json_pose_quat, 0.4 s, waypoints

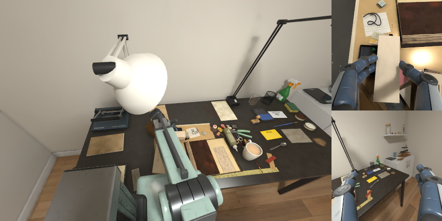R 653 42 398, 66 75 -7, 75 -66 -2, 126, tips 0 -75 146, 12 74 147, -12 74 147. L 101 627 48, 52 -4 -85, -8 -100 -1, 45, tips 0 34 145, 12 -28 147, -12 -28 146. Camera -31 82 840, 8 70 -71, 99 -11 0
{"right": {"position": [0.653, 0.042, 0.398], "rotation": [0.286, -0.669, -0.296, -0.619], "gripper": 0.126, "thumb": [0.000, -0.075, 0.146], "index": [0.012, 0.074, 0.147], "middle": [-0.012, 0.074, 0.147]}, "left": {"position": [0.101, 0.627, 0.048], "rotation": [0.007, 0.962, -0.042, 0.271], "gripper": 0.045, "thumb": [0.000, 0.034, 0.145], "index": [0.012, -0.028, 0.147], "middle": [-0.012, -0.028, 0.146]}}

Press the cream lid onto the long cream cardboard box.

{"left": {"position": [0.101, 0.627, 0.040], "gripper": 0.030, "thumb": [0.000, 0.012, 0.140], "index": [0.012, -0.009, 0.142], "middle": [-0.012, -0.010, 0.141]}}
